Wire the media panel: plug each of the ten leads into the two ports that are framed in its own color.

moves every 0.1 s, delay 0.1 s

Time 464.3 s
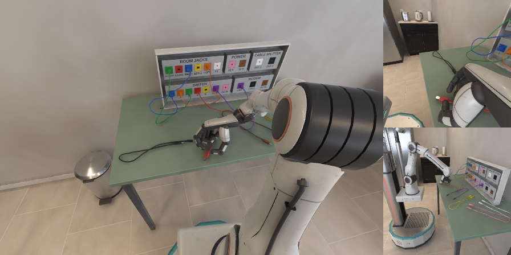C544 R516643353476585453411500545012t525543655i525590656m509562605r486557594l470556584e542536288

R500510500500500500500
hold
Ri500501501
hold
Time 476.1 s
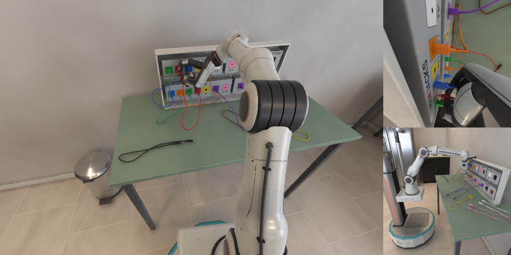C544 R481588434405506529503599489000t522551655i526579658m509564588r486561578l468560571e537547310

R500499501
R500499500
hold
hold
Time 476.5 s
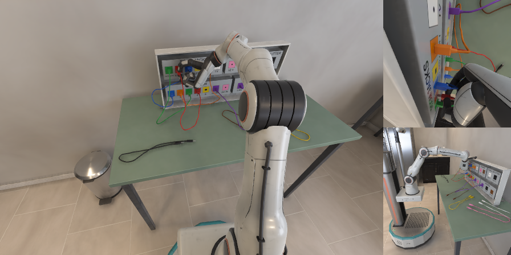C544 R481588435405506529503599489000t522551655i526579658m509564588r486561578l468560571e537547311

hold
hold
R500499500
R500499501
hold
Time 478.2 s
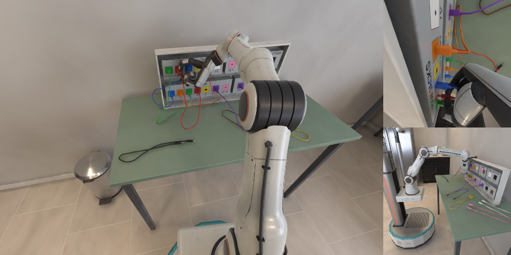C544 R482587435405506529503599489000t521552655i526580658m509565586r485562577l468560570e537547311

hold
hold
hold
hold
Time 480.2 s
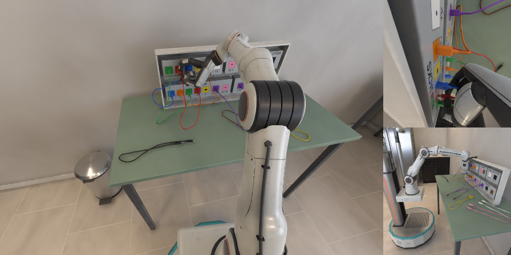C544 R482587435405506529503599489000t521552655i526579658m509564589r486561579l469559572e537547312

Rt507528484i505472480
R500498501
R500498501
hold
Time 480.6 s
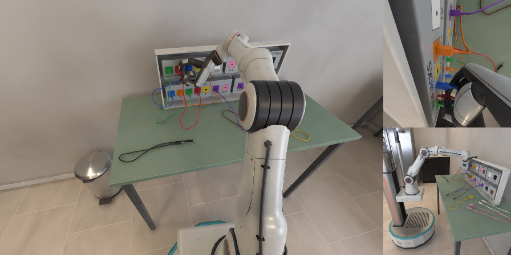C544 R482587436405506529503599489000t521552655i526580658m509564589r486561579l469559572e537548312

R499498501
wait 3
R500499499
R500499496
R497500496
R495501496t506524487i504475484m500500499r500500499l500501500
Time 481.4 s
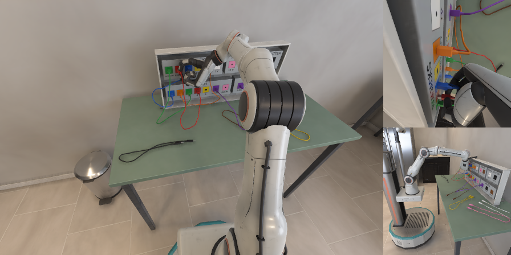C544 R482587435405506529503599489000t521552655i527579658m509564589r486561579l469559572e537547311

R496501499t506520490i504479487m500501497r500501497l500501498
R498499501t505516492i503483489
R499499501t505514494i503485492m500501499r500501499l500500499
R500499501t505515493i503484490m500500501l501500501
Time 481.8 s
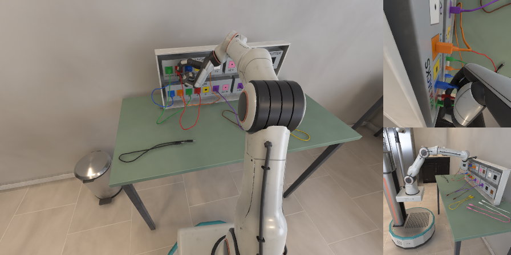C544 R480588435405506529503599489000t521552655i526579658m509565587r486562577l468560570e537547311

Rt505518491i500482489m500499502r499500501
Rt505520490i500479487l501500502
Rt506523488i503477485r500499501
Rl501499501
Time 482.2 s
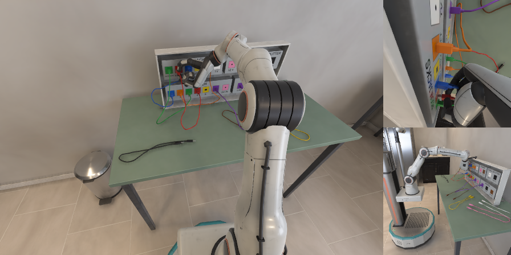C544 R480588435405506529503599489000t521552654i526579658m509564588r485562578l468560571e537547311

R500499499t507526486i505474483
R500499496t508528484i506472481m500500501
R503498496
R508496498t507525487i505475484m500500499l500501500
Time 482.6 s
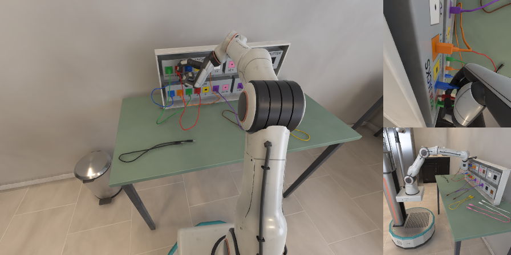C544 R480588434405506529503599489000t521552655i526579658m509564589r486561579l469559572e537547310

R509497501t506521490i504479487m500501497r499501498l500501498
R504498502t506516492i503483490r499501497
R501499502t505514494i502485492m500501499r500501498
Rm500500501r500500501l501500501
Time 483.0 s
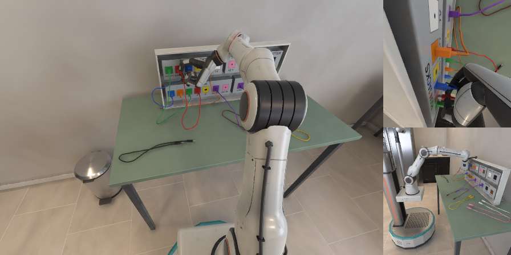C544 R483587435405506529503599489000t521552655i528579658m509565586r485562577l468560570e538547311

hold
hold
Ri503485491m500499502l501499501
hold
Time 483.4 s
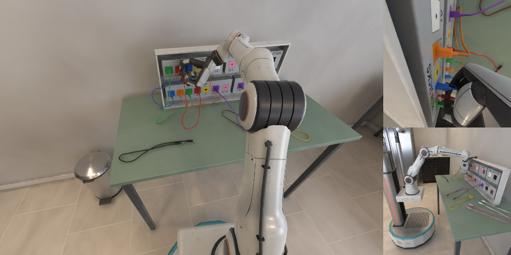C544 R483587435405506529503599489000t521551655i526579658m509565587r486562579l468560571e538547312

hold
R500499500
R500499501
hold
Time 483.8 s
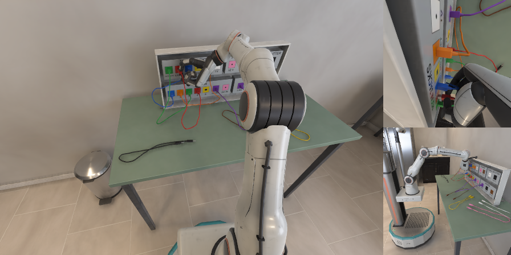C544 R483587436405506529503599489000t521551655i526579658m509564589r486562579l468559572e538548312

Rt505516493i503484491
Rt505518491i504481489
Rt506521489i505479486
Rt506524488i505476485
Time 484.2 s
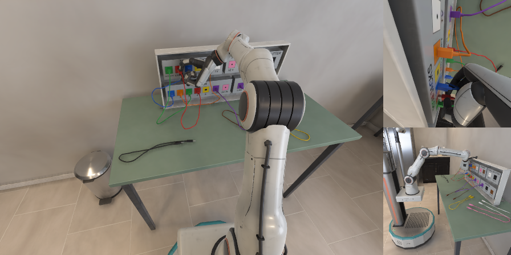C544 R483587436405506529503599489000t521551655i526579658m509564589r486562579l468559572e538548312

R499498499t507526486i506475483
R495497499t507528484i506472481
R492496499i506472480
R493496499
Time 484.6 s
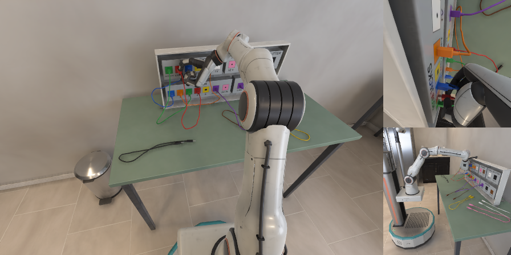C544 R481587436405506529503599489000t521552655i526579658m509564589r486562579l468559572e537547312

R495496501
R498496502
R500496503
R501497503
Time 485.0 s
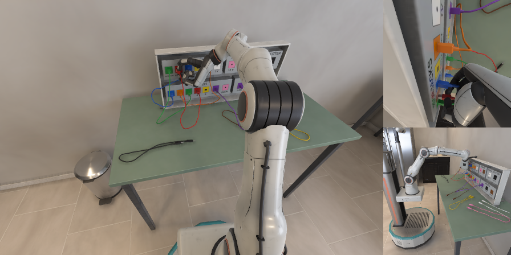C544 R481586436405506530503599489000t520552654i526580658m509564589r486562579l468559572e537548312

R501498503
R499500503
R498501502
R497501501
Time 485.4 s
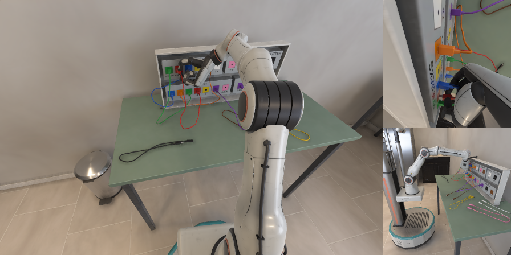C544 R481587436405506529503599489000t520552654i526579658m509564589r486562579l468559572e537548313

R496499501
R496497501
R498496501
R500497501
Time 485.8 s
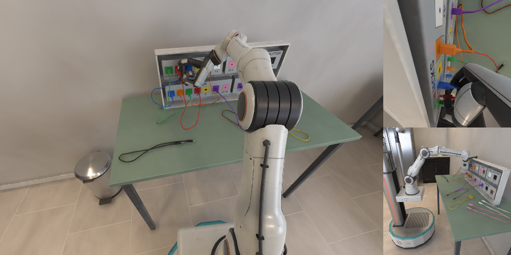C544 R480587436405506529503599489000t520552654i526579658m509564589r486562579l468559572e537548313

hold
R500499500
hold
hold
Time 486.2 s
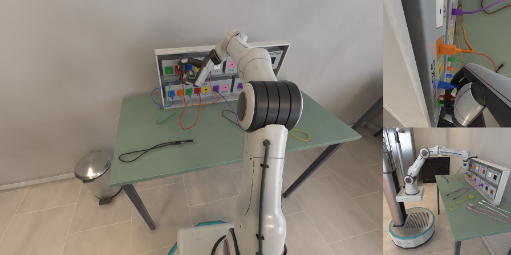C544 R481587437405506529503599489000t520552654i526579658m509564589r486562579l468559572e537548313

hold
hold
hold
hold
hold
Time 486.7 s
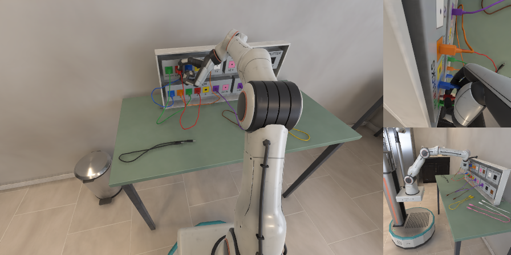C544 R481587437405506529503599489000t520552654i526579658m509564589r486562579l468559572e537548313

hold
hold
hold
hold
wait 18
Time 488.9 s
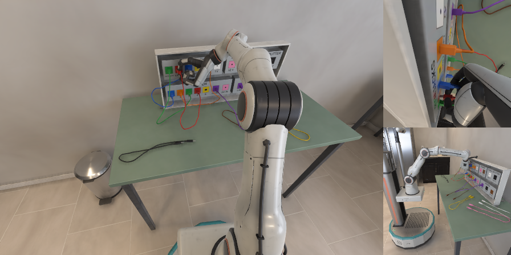C544 R481587437405506529503599489000t520552654i526579658m509564589r486562579l468559572e537548313

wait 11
R502499490
R504499479501500500500
R507497466504500501500t508525487i505475483m500500499
R510498459507499501500t507523488i504476484
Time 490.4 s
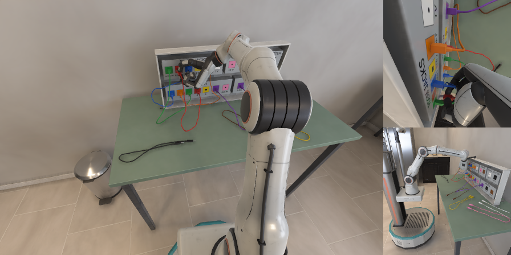C544 R482586428405504530502600492000t520552654i526579658m509564589r486562579l468559572e537543303

R513500455507497499500t508526486i505474482
R515503455506493496500t508528484i506472480
R517505459505490492500m500500501
R517506463504488490500
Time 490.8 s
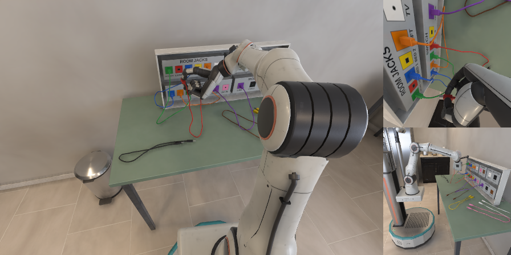C544 R489588410403506523507600503000t520552654i526579658m509564588r486562579l468559572e538536287

R515507470504486489500
R512507478504486489500
R510508483504486489500
R508508485504486490500
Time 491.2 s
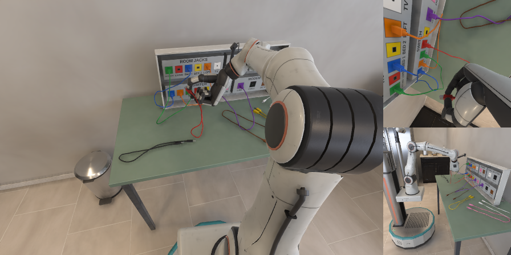C544 R495592398402520505521597512000t520552654i526579658m509564589r486562579l468559572e538535283

R507508488505486491500
R507507488506486491500
R507508488506486491500
R507507488507487491500
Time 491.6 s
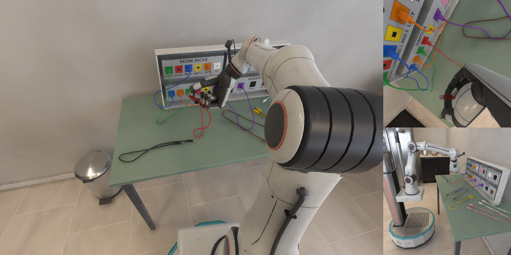C544 R498596392407534488530592526000t520552654i526579658m509564589r486562579l468559572e538535283

R507508488507487492500
R507508487507487493500
R506508487508487493500
R506507487509487493500
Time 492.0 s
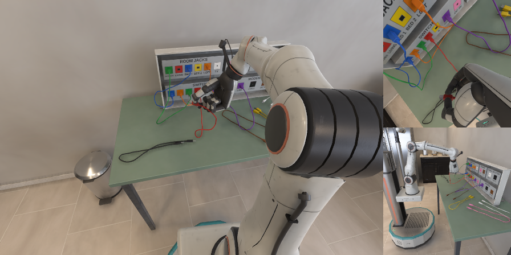C544 R501601386415546475533584543000t520552654i526579658m509564589r486562579l468559572e537534281

R506507487509487493500
R506508487509488494500
R506508486509488495500
R507509486509487495500
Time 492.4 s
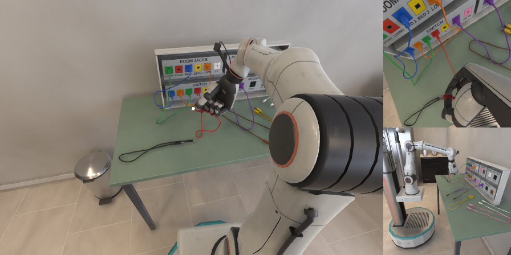C544 R504605381424556467531576558000t520552654i526579658m509564589r486562579l468559572e537533277

R507509486510487495500
R506509487510487496500
R506509487510488496500
R506510488510488497500
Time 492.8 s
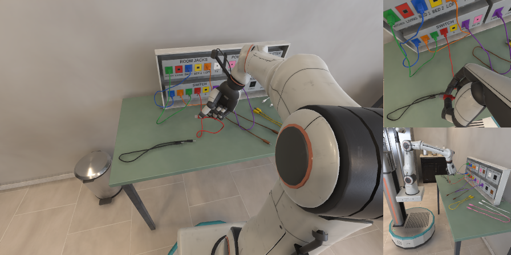C544 R508610374436567462521562575000t520552654i526579658m509564589r486562579l468559572e536532269

R506511488511488497500
R505512490511488498500
R505514491511488498500
R506515492511488499500
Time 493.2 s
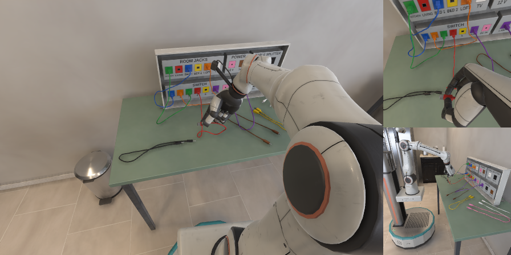C544 R511616370446575463507548587000t520552654i526579658m509564589r486562579l468559572e536532263

R505515492511488500500
R505515492511488500500
R506516492511488501500
R506516492511488501500
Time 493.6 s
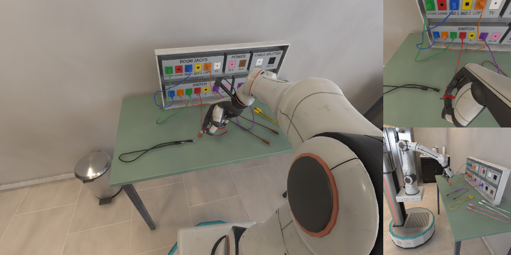C544 R513624367452581466490533594000t520552654i526579658m509564589r486562579l468559572e535532260

R506516492511488502500
R505516492511488503500
R506516492511488503500
R506516492510488503500
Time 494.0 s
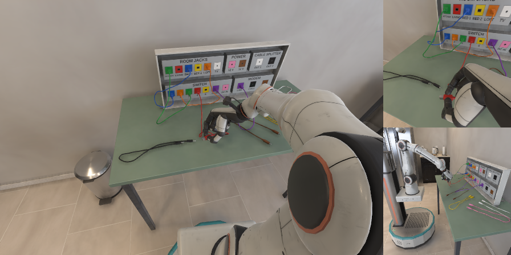C544 R516631364455585471471517594000t520552654i526579658m509564589r486562579l468559572e535532260

R505515493509488503500
R505515494509489503500
R504517494507492503500
R503518496505494503500
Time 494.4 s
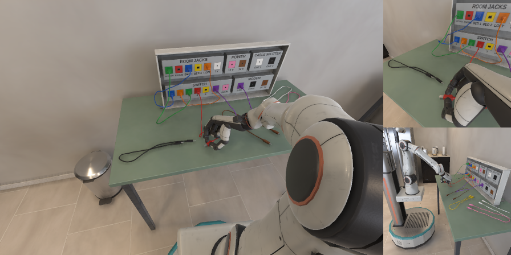C544 R518638362456586476456503590000t520552654i526579658m509564589r486562579l468559572e537532265

R502517497
R501513499i506472481
R500507500500499500500t507520489i504481486m500499504r500499502l501499502
Rt506504496i501497494m500497510r500497508l501497507
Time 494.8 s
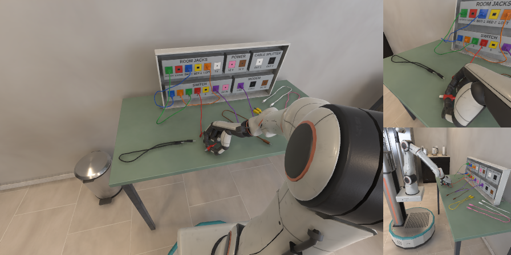C544 R518644361455586476453500588000t520552654i526579658m509564590r486562579l469559572e538532270

R501500499t504492500i498510498m500499510r500495510l502496509
Rt504490501i498512499m500500509r500497510l501498506
Rt502490502i498512501m500500504r500499507l501500503
Rt500495501i499505501m500500503r500500503l501500503
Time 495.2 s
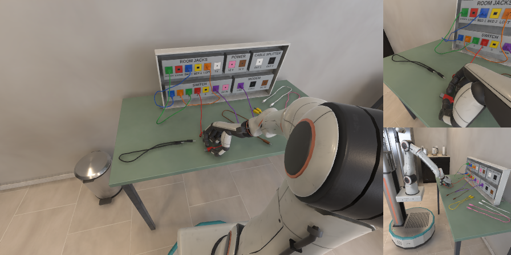C544 R518644361455586476452500588012t525543655i525591656m509562602r486557591l470556581e539532270

Rt500499500i499500500m500500503r500500503
Rt499501500i500498500m500500503l500500503
Rm500500503r500500501
hold
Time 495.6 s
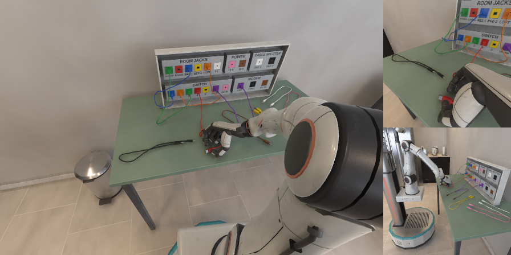C544 R518644361455586476452500588013t524542655i524591656m509562605r486557594l469555584e539532270

hold
hold
hold
R499500501
hold
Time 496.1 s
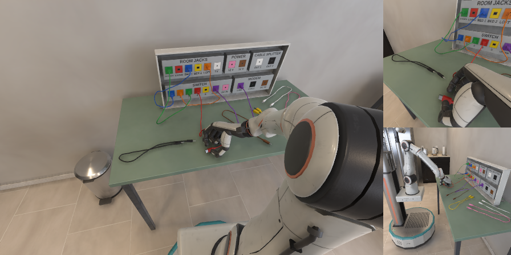C544 R518644361455586476452500588013t524542655i524591656m509562605r486557594l469556584e539532270

hold
hold
R502499499
R504498498
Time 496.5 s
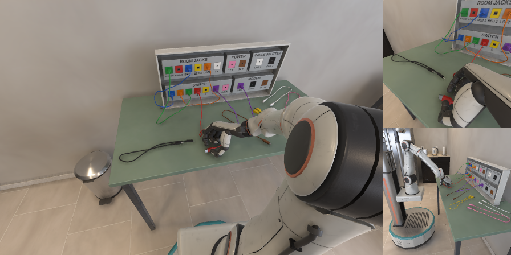C544 R518644361455586476452500588013t524542655i524591656m509562605r486557594l469556584e539532270

R506498497
R508499496
R508500496
R507500496
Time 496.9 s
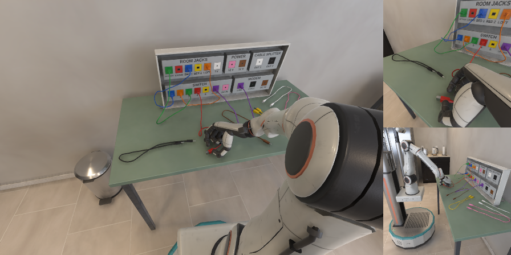C544 R521644360455586476453500588013t524542655i524591656m509562605r486557594l469556584e539532269

hold
hold
hold
R500501499500497499500
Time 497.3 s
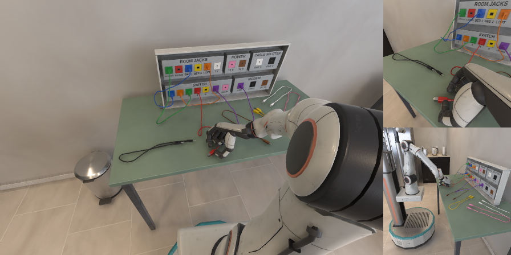C544 R522644359455586476453500588013t524542655i524591656m509562605r486557594l469556584e539532269

R499502498500493499500
R499502497500490500500
R499501497501489500500
R499501498500491500500
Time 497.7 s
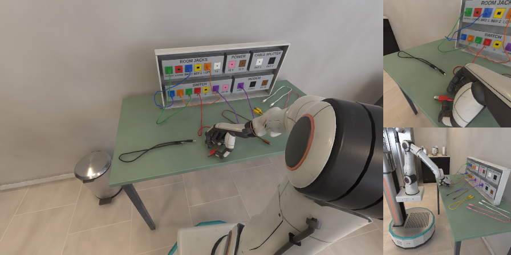C544 R522645358459587471443500582013t524542655i524591656m509562605r486557594l469556584e540533274

R499500498500494500500
hold
hold
R500500500
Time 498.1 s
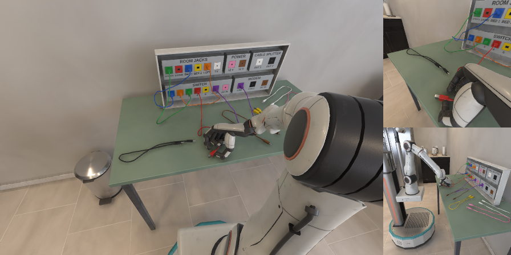C544 R522645357462587469437500578013t524542655i524591656m509562605r486557594l469556584e541533275

hold
hold
R499499499
R498499498t500502500i500497500
R498500498t500504500i500495500
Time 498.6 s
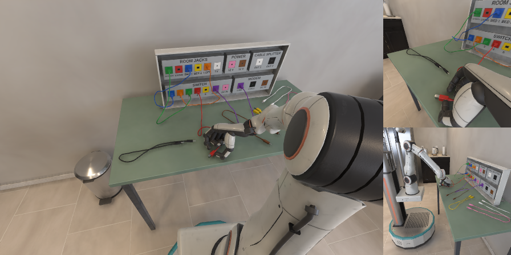C544 R522646357462587469437500578013t524542655i524591656m509562605r486557594l469556584e541533275

R499500499
Rt500504500i500495500
Ri501495500
Rt500503500i501495500
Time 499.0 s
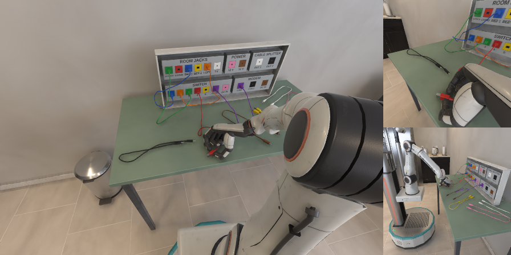C544 R521646357462587469437500578006t524547655i525586657m509562605r486557594l469556584e541533275

Rt500503500i501495500
Rt500504500i500495500
Rt500500499i500495500
Rt501509495i502490494m500500498r500500498l501500499
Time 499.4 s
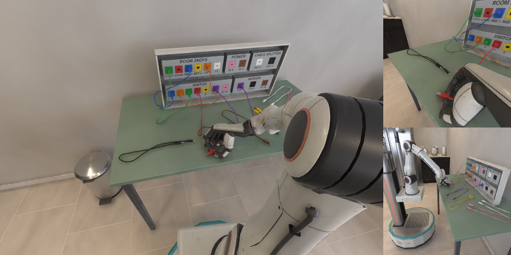C544 R521646357462587469437500578001t524549655i526580657m509562606r486557594l469556584e541533275

Rt503521488i504481487m500499495r500500496l501501496
Rt503524487i504480486r500500496
Rt503519491i503485491m500500495r500500496l501501496
Rt502517493i501486493m500500495r500500496l501501497
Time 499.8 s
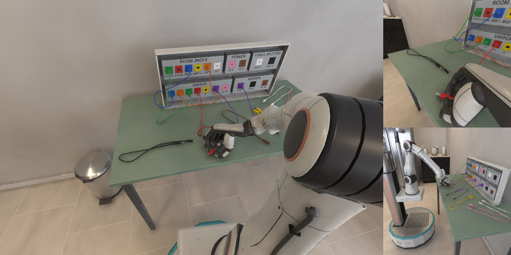C544 R521646357462587469437500578000t524550654i528578656m509561601r486557590l470556581e541533275

Rt502516493r500500496l501501497
Rm500500496r500501496l500501497
Ri501485491m500500496r500501496l500501497
hold
